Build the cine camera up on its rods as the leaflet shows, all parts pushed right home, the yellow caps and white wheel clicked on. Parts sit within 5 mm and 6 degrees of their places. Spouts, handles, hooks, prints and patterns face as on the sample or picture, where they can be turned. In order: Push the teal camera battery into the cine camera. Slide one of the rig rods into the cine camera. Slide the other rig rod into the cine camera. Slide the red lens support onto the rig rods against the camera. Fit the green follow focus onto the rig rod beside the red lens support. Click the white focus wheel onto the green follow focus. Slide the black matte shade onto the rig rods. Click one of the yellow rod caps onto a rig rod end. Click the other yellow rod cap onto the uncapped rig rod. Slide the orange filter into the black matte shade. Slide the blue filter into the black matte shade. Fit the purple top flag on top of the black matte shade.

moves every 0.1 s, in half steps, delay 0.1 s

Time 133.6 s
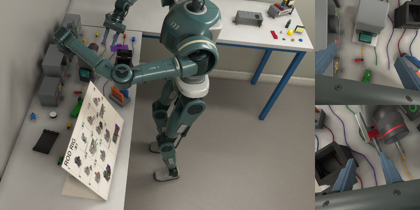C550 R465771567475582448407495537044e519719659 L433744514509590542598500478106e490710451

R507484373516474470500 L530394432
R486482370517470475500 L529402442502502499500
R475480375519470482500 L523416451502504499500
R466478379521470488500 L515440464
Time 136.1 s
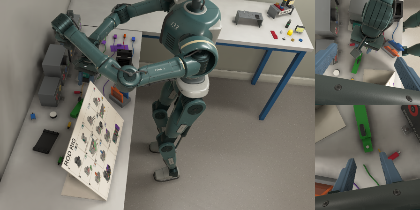C550 R441783502487592464406499533044e478733590 L439718498510590543598500478106e494699440

R497518492
R496536486
R493548483
R493558478500502500500
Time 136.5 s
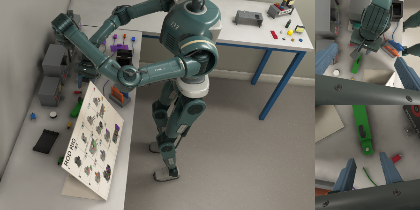C550 R440789499487593464405500533044e479735587 L439718498510590543598500478106e494699440

R492558477
R492556477
R494550480
R496534486
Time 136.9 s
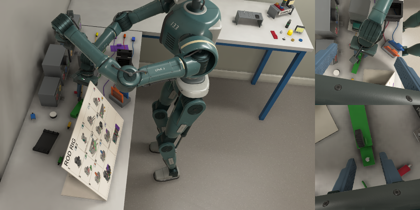C550 R438800495487593465406500533044e481738581 L439718498510590543598500478106e494699440

R497518492
R499508498
hold
hold
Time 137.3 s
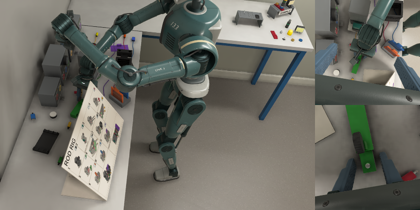C550 R438804494487593464406499533044e483740577 L439718498510590543597500478106e494699440

R498498501501500502460
R498500501501500502460
R500500500500500500460
hold
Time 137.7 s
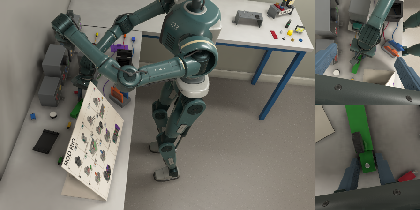C550 R438804494486593465406499533026e483739577 L439718498510590543598500478106e494699440

hold
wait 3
R500492500
R502482503
R510462515499502506500
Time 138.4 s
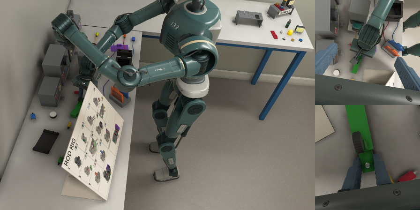C550 R438803494487593465406499533022e482739578 L439718498510590543598500478106e494699440

R522444529499502510500
R534422545499504513500
R545408557500506514500
R553400566502506518500
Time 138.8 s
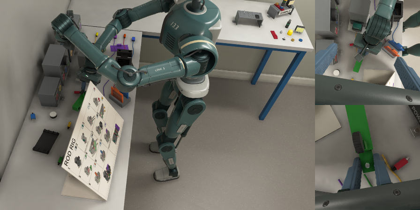C550 R442792499480591465407494535022e480737589 L439718498510590543597500478106e494699440

R555400569502506518500 L501502502
R553402573502510518500 L498510508
R547408579503514515500 L497520517500502500500
R533424591504524509500 L495538532
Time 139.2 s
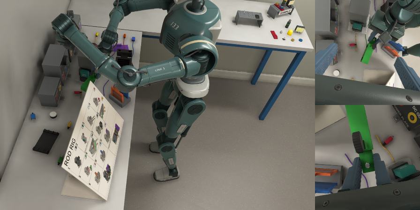C550 R453772513467588467410481540022e479731606 L439719498510590543598500478106e494699440

R519444605504534502500 L495556547
R504466622504548492500 L494574559
R493482634504560488500 L492584568
R488492642502566484500 L491588573
